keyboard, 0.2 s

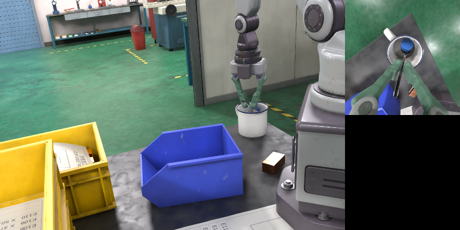R 179 327 854, 3 100 5, 88 0 -48, 5. Camera 1208, -4 37 93, 99 11 0

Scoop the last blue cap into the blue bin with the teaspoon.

> r1 s2 i1 x5
